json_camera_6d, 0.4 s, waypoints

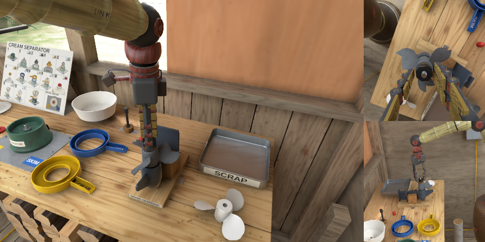R -87 43 595, -3 84 55, -12 -55 83, 45. Camera 579, 3 -83 -55
{"arm": {"position": [-0.087, 0.043, 0.595], "rotation": [-0.992, 0.044, -0.119, -0.124, -0.546, 0.828], "gripper": 0.045}}

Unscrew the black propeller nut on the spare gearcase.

{"arm": {"position": [-0.088, 0.044, 0.594], "rotation": [-0.715, -0.399, 0.574, 0.698, -0.371, 0.612], "gripper": 0.045}}
